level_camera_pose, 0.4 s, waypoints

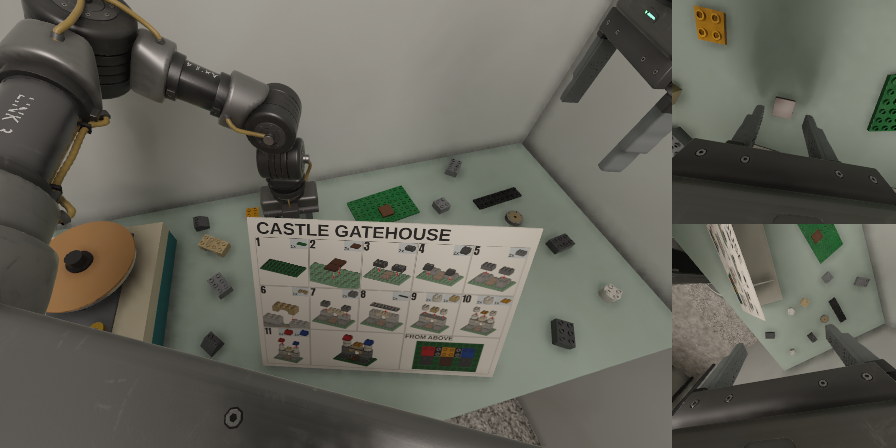R 290 220 292, 0 100 0, 8 0 100, 110. L -93 580 397, 0 100 0, 99 0 14, 54. Base. Camera 625, 0 82 57, 100 0 0
R572555323500600500508500600110 L477645349500600500599500514054 B500500500

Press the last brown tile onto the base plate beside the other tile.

R573555323 L477654350
